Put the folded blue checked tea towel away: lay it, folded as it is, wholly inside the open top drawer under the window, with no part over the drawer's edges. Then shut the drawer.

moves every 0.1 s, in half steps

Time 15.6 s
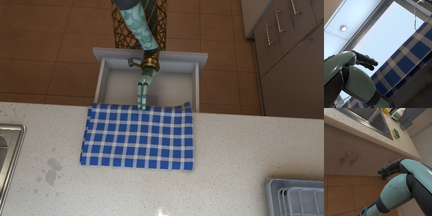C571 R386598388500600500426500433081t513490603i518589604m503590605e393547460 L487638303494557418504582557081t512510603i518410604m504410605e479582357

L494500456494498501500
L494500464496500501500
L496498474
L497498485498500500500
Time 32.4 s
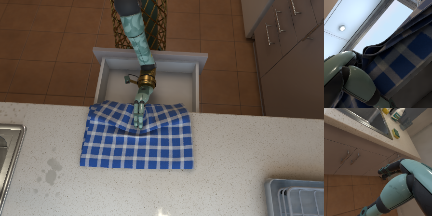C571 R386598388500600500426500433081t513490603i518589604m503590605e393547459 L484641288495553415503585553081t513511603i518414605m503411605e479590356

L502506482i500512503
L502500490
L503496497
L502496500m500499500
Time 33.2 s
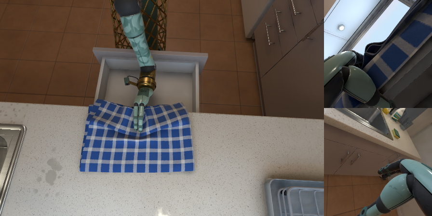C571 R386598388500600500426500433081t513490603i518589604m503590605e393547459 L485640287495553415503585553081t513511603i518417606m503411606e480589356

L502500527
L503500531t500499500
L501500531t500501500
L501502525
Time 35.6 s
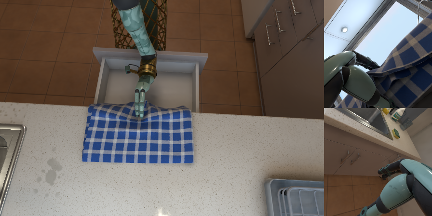C571 R386598388500600500426500433081t513490603i518589604m503590605e393547460 L485637297495554416503584554081t513510603i517421607m503411606e479583357

L501496525i501487497
L500498516
L502498511
Li500499500
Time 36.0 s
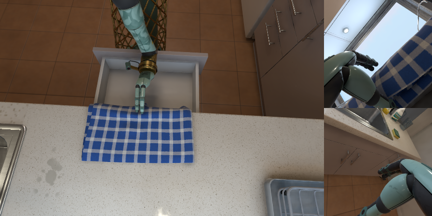C571 R386598388500600500426500433081t513490603i518589604m503590605e393547460 L486637300495554416503584554081t513510603i518411604m503411606e479582357

hold
hold
hold
hold
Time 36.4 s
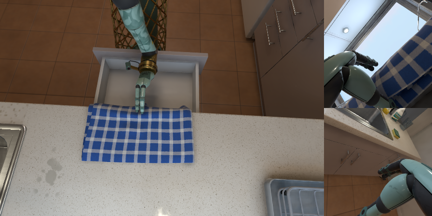C571 R386598388500600500426500433081t513490603i518589604m503590605e393547460 L486637300495554416503584554081t513510603i518411604m503411606e479582357

hold
hold
hold
L498500498
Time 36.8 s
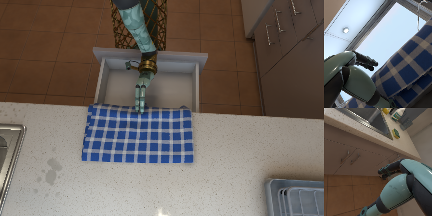C571 R386598388500600500426500433081t513490603i518589604m503590605e393547460 L486637300495554416503584554081t513510603i518411604m503411606e479582357

L498502489
L499506479
L500508473498502502500
L500516482
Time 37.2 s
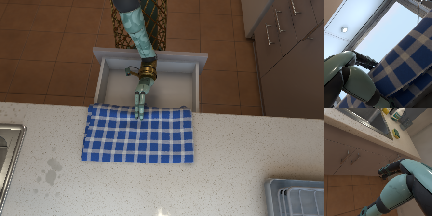C571 R386598388500600500426500433081t513490603i518589604m503590605e393547460 L485639294494553415503585553081t513510603i518411604m503411606e479584357

L499522494
L500516500
L500508502
L500502500m501500500
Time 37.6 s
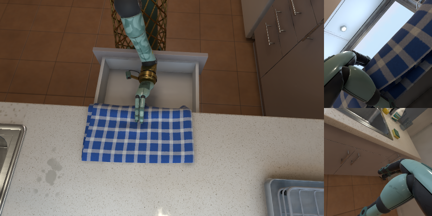C571 R386598388500600500426500433081t513490603i518589604m503590605e393546460 L485642294494553415503585553081t513510603i518411604m503410605e480588356

L499500496
L499500487
L499500479
L499500477m500501500
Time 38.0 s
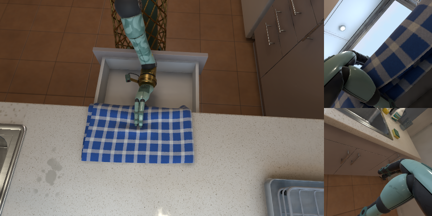C571 R386598388500600500426500433081t513490603i518589604m503590605e393547459 L485642290494553415503585553081t513510603i518410604m504409605e480589356

L499500479
L499500485m500502500
L500498490
L501492496
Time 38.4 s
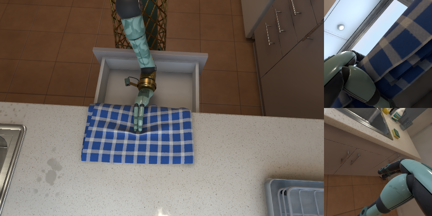C571 R386598388500600500426500433081t513490603i518589604m503590605e393547459 L484642286494553415503585553081t513511603i518410604m504410605e480591356

L502486502i500502501
L501484506i500501500
L500482510
L498484516i500499500m500499500
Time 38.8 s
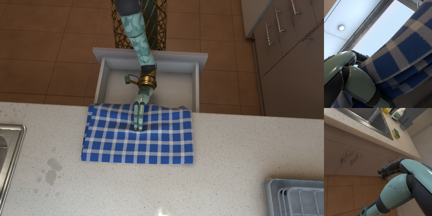C571 R386598388500600500426500433081t513490603i518589604m503590605e393547459 L485640287494553416503585553081t513513602i518412604m504411605e480588356

L499486522t500497501
L501490525t500497501
L500494518t500499500
L500498510
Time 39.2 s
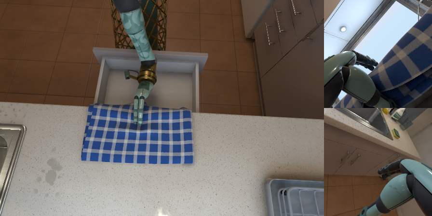C571 R386598388500600500426500433081t513490603i518589604m503590605e393546460 L485638291494553415503585553081t513510603i518411604m504410605e480585357

Lt500501500
hold
L501498504
hold
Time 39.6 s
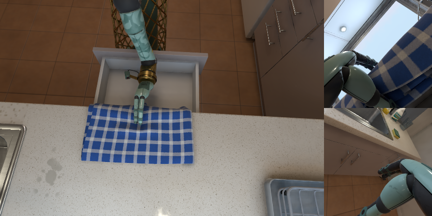C571 R386598388500600500426500433081t513490603i518589604m503590605e393547460 L485638291494553415503585553081t513511603i518411604m504410605e480585357

hold
hold
hold
hold
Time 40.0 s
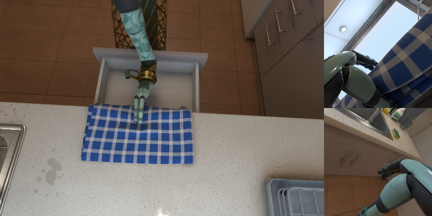C571 R386598388500600500426500433081t513490603i518589604m503590605e393547460 L485638292494553415503585553081t513511603i518411604m504410605e480585357

hold
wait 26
L501498513
L500498527
L502500548
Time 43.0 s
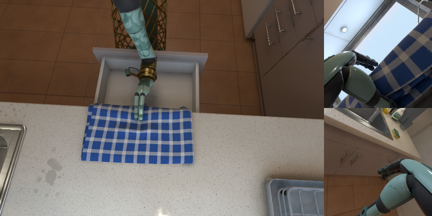C571 R386598388500600500426500433081t513490603i518589604m503590605e393547460 L485638295494553415503585553081t513511603i518411604m504410605e480584357

L503494560500498498500
L502460548
L500426527
L499410512
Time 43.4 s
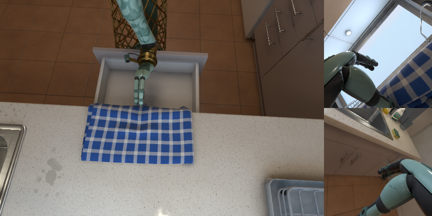C571 R386598388500600500426500433081t513490603i518589604m503590605e393547460 L485627304495554416503584554081t513511603i518411604m504410605e478575359

L500408500
L500430471
L499458440
L498480420
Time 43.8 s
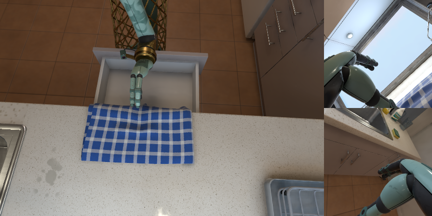C571 R386598388500600500426500433081t513490603i518589604m503590605e393547459 L485615297495554416504584554081t513511603i518411604m504410605e476563364

L498492409
L498498407
L498500411
L496504419
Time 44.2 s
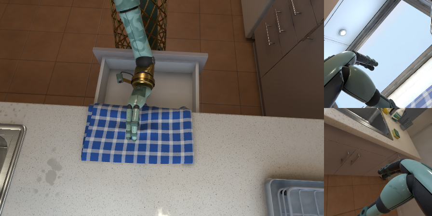C571 R386598388500600500426500433081t513490603i518589604m503590605e393547460 L484615273495554416504584553081t513511603i518411604m504410605e478571360

L497508432
L501516461
L503522488
L502518502
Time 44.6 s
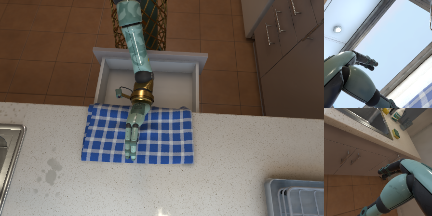C571 R386598388500600500426500433081t513490603i518589604m503590605e393546460 L484619265495553416503585553081t513511603i518411604m504410605e480582357

L499510506
L499508506
L501510504
L501508504
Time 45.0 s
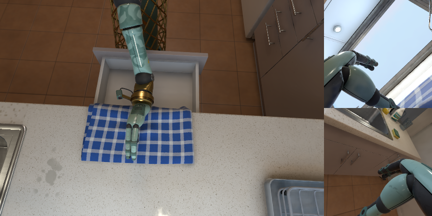C571 R386598388500600500426500433081t513490603i518589604m503590605e393546460 L483621265495553415503585553081t513508604i518411604m504410605e480585357

hold
L500504498t500503499
L501504494t500504499
L501502486
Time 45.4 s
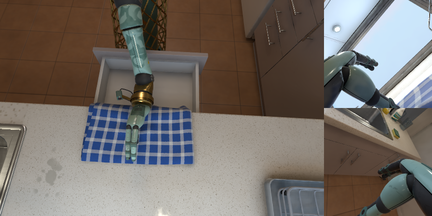C571 R386598388500600500426500433081t513490603i518589604m503590605e393547459 L483621264495553416503585553081t513508604i518411604m504410605e480586357

L501502480t500505498
L501504478t500505498
L501504480
L501504486t501505498
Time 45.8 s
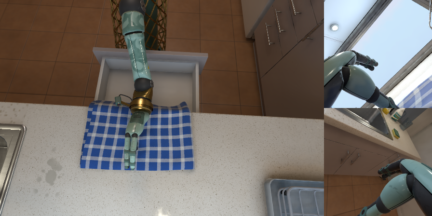C571 R386598388500600500426500433081t513490603i518589604m503590605e393547459 L483621259495554416503584554081t512509603i518411604m504410605e482593356

L502504492t501505498
L500504498
hold
Lt501505499
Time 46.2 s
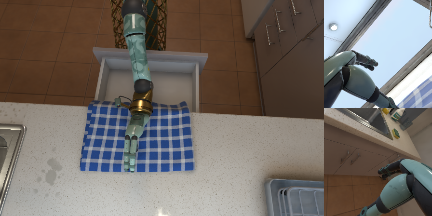C571 R386598388500600500426500433081t513490603i518589604m503590605e393547459 L483621258495554416503584554081t512510603i518411604m504410605e483596357

hold
hold
Lt502505498
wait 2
Lt502506498
hold
L502500502498500502500
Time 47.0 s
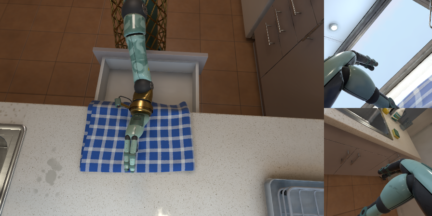C571 R386598388500600500426500433081t513490603i518589604m503590605e393547459 L483621258495554416504584554081t513510603i518411604m504410605e483596357

L502494502t502506497
L497486503496500501500
L490476506
L489472520t501501499
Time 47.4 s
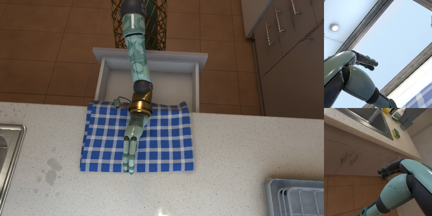C571 R386599387500600500426500433081t513490603i518589604m503590605e393547459 L482618257495553415503585552081t514516601i518411604m504410605e482593356

L494472546t499496502
L500472562500500500500t498495503
L502480572
L503492585
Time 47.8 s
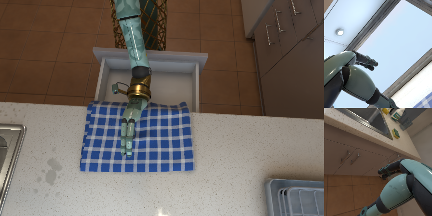C571 R386598388500600500426500433081t513490603i518589604m503590605e393546460 L482613268495552415503585552081t513511603i518411604m504410605e479575359

L504500591
L503502593
L503502595
L503502595
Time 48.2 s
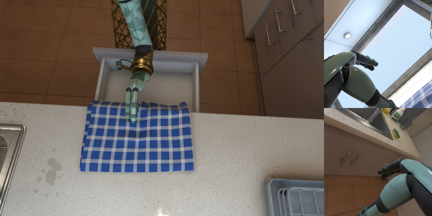C571 R386598388500600500426500433081t513490603i518589604m503590605e393547460 L483613289495552415503585552081t512511603i518411604m504410605e478564363

L503512587e490492506
L504528575
L503552552
L501576523
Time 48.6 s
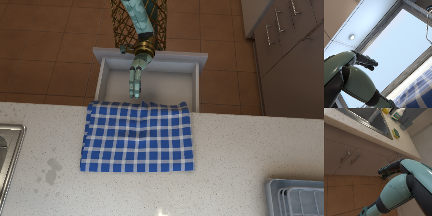C571 R386598388500600500426500433081t513490603i518589604m503590605e393547459 L484619304495552415503585552081t512511603i518411604m504410605e478566362

L501584504
L502572502
L501552504
L501532504
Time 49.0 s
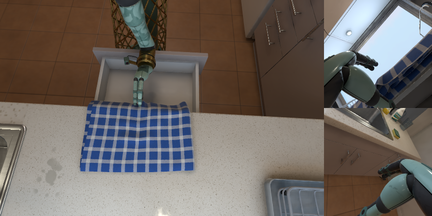C571 R386598388500600500426500433081t513490603i518589604m503590605e393547460 L484634304495552415503585552081t512511603i518411604m504410605e480581357

L501516504
hold
L499500504
hold
hold
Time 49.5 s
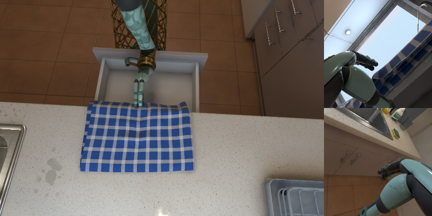C571 R386598388500600500426500433081t513490603i518589604m503590605e393547460 L484638305495552415503585552081t512511603i518411604m504410605e480583357

hold
hold
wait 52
L500498492
L499498479502500500500
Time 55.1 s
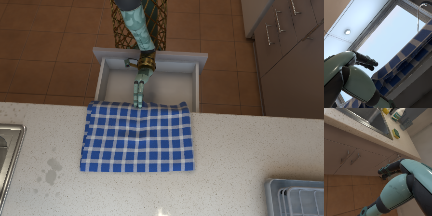C571 R386598388500600500426500433081t513490603i518589604m503590605e393547460 L484638303495553415503585553081t512511603i518411604m504410605e480583357

L498500471
L497498467
L498498465
L499498467
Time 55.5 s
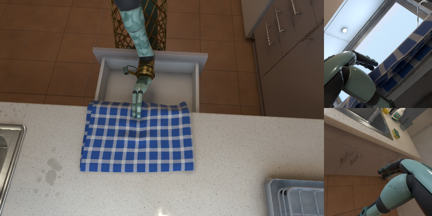C571 R386598388500600500426500433081t513490603i518589604m503590605e393547460 L483638295495553416503585553081t512511603i518411604m504410605e480583357

L499498477
L499498487t500497501i500503501m500503500
hold
L501494504t500494501i500505501m500504500
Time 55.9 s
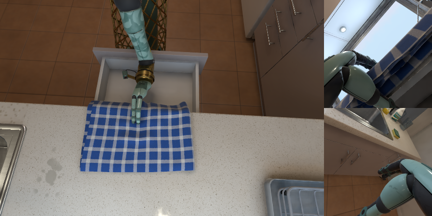C571 R386598388500600500426500433081t513490603i518589604m503590605e393547460 L483638292495553416503585553081t513509604i518413605m504413605e480584357

L500494508t500493502i500503501m500501500
L500494508t500484503i500509502m500504501
L500494508t500496500i500504500m500505500
L500496508i500502499
